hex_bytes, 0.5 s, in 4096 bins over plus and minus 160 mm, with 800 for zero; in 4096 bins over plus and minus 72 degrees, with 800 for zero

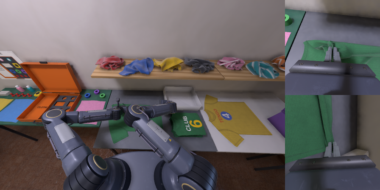R 150 727 514, -25 76 60, 2 -61 79, 5. L -177 720 503, 2 67 74, 100 0 -2, 5. Base. Head 0 48. Camera 775, 0 74 67, 100 0 0

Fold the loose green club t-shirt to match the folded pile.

8178617F27CC7EE8D1F078F98027F57FE80C7FDF01800800800800800
